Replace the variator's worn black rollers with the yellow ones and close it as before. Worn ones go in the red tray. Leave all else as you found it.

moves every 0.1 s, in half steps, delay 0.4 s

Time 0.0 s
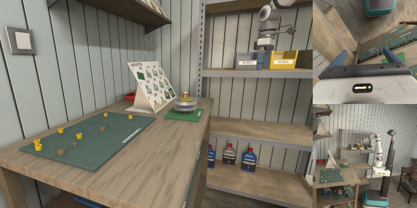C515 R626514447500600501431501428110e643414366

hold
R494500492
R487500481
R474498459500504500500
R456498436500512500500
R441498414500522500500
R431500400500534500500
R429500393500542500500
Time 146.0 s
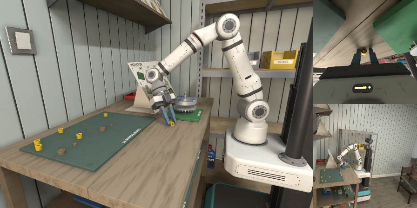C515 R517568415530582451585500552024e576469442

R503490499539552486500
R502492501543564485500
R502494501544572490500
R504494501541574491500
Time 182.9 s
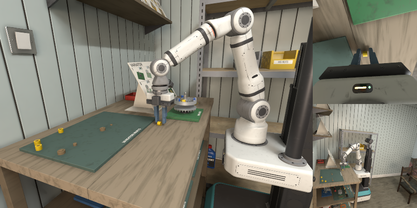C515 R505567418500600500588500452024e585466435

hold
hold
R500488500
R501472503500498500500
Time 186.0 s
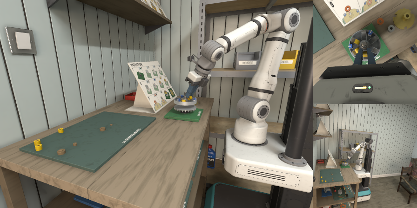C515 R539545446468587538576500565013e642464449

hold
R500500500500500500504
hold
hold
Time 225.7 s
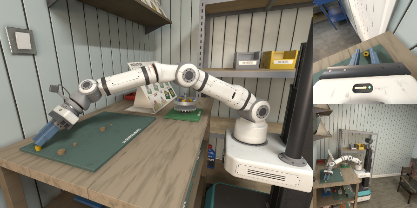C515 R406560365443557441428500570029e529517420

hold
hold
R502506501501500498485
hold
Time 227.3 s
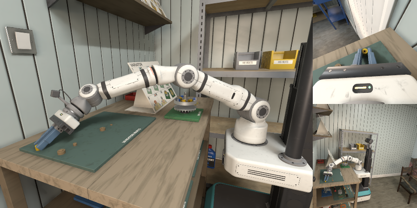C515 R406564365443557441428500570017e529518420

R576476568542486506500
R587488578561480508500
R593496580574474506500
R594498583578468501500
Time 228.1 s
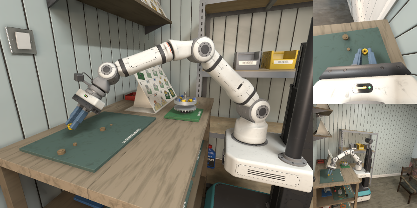C515 R427554384446575463420468551017e547491426

R592504584575462479500
R592504584574462477500
R590508582566466474500
R585512578558470473500
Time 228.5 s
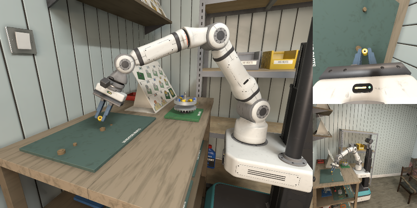C515 R447555402455589498411455504017e561479426

R574520568543480479500
R560524554526488486500
R538528536513494492500
R521532520506498496500
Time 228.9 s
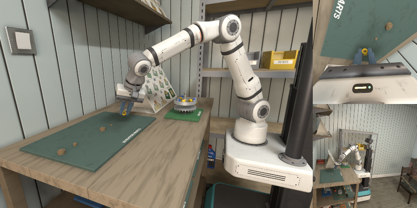C515 R467556420465587533410479461017e571473427

R508528507
R504520501
R500510500
hold
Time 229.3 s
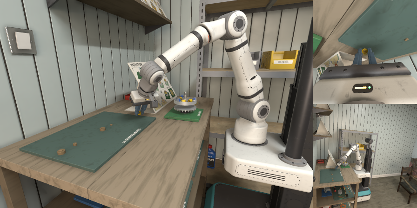C515 R480561432470582548414499448017e576470428

hold
R500504500500500500507
hold
hold
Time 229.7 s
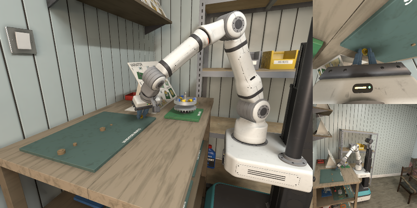C515 R481565433470582549414500448017e575471428

hold
R500504500
hold
hold
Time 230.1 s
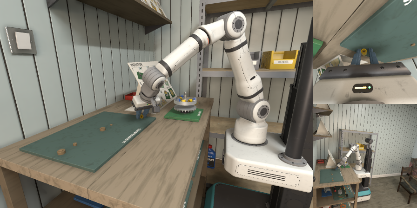C515 R481565433470582549414500448024e575471428

hold
hold
hold
hold
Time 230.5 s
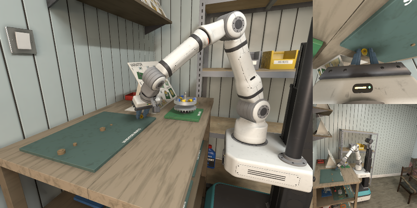C515 R481565433470582549414500448024e575471428

hold
hold
hold
hold
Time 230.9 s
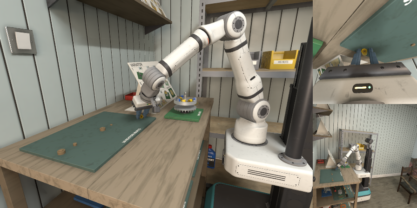C515 R481565433470582549414500448024e575471428

hold
hold
hold
hold
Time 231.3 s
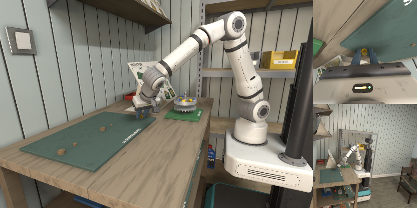C515 R481565433470582549414500448024e575471428

hold
R500492500
R500482500498504499500
R500478500485520506500
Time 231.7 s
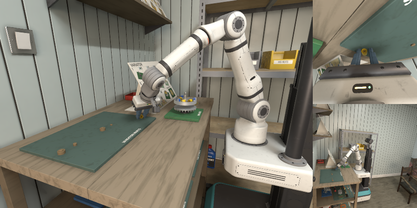C515 R481565433470582549414500448024e575471428

R500482500473538512500
R500486500463554515500
R498488499459564514500
R496488499458570511500
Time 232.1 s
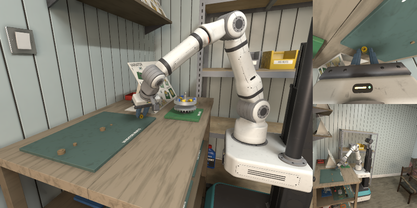C515 R481563433471582549413499451024e576471428

R496490499459574509500
R496492499462576506500
R492496497465576503500
R492502497469574498500
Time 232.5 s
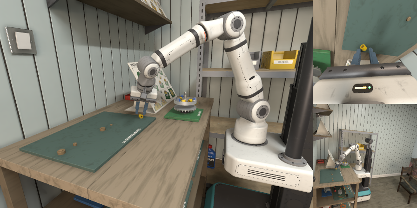C515 R481560433480592535402481494024e576470431

R494506498472568495500
R494506498477556494500
R494506498483546494500
R496506499489532494500
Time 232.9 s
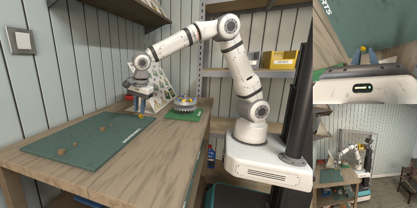C515 R480559432491598516417484553024e573471435

R499506497492518497500
hold
R500502500500502500500
hold
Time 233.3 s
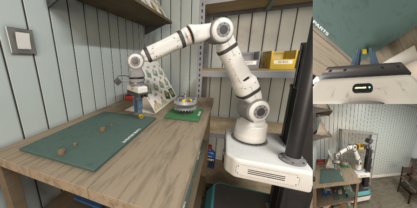C515 R479560432499600502444498583024e568474437

R500500500
hold
hold
hold
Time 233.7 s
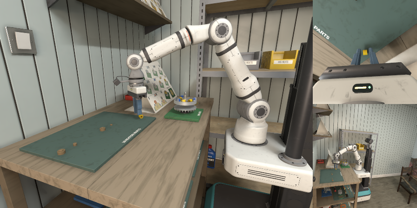C515 R478561432500600500449500586024e566474438

R502510501500498500500
R506518502500496500500
R506518502
R502512501
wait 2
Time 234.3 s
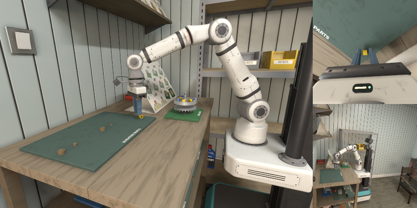C515 R479562432500600500448500586024e566474438

R502500501500500500488
hold
hold
R500498500
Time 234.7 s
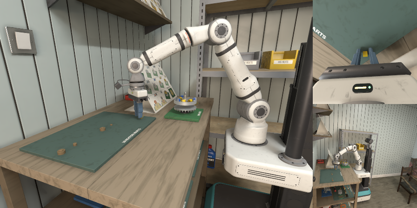C515 R479565432500600500447500585024e566475438

hold
hold
hold
hold
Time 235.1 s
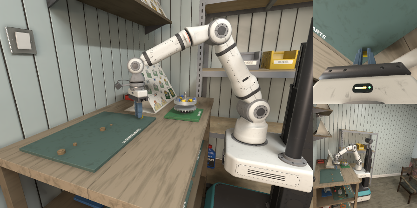C515 R479565432500600500447500585014e566475438

R500488500
R504474501
R520458505499502502500
R538444511498504506500
R561434519498508512500
R579432523496512518500
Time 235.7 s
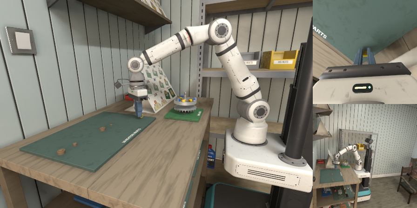C515 R479564432500600500447500585013e566474438

R588434526494516523500
R592438527492518525500
R594442528492518523500
R594444528492516523500
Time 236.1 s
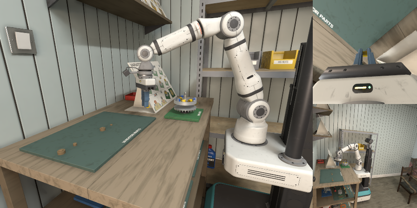C515 R489551435493600499451498587013e579468439

R596448529490516524500
R598454529490516522500
R596468529489516520500
R579482523490512516500
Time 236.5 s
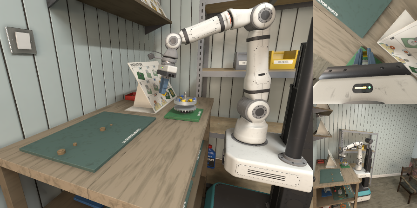C515 R509538441475597495464495593013e610461441

R542494512495506509500
R511500504499502502500
hold
hold
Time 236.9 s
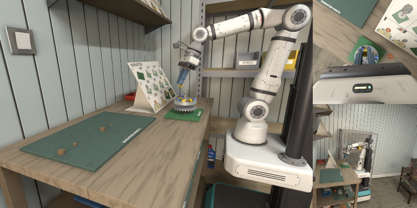C515 R530529447458590491475498597013e642464438

B499500500
B492500500
R500498500 B480500500
B470500500
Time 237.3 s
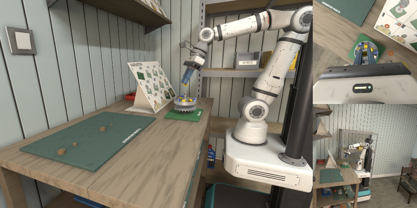C515 R534529448456589491477498597013e650466435

B464500499
B465500499
B472500499
B483500499
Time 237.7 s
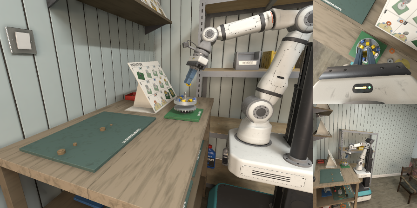C515 R539529446456589491477498597013e653466433

hold
hold
hold
hold
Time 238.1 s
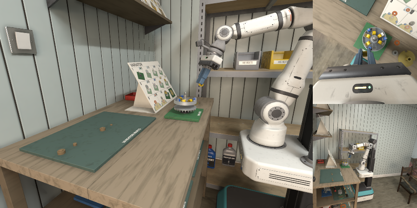C515 R552529441456589491477498597013e666466428

hold
R497500501 B500500500
R491506508
R481514519499502502500
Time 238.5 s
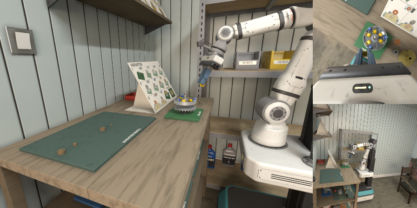C515 R552529440456589491477498597013e668466427

R464526532496504505500
R454536541496504507500
R459540539498504506500
R472538526499504504500
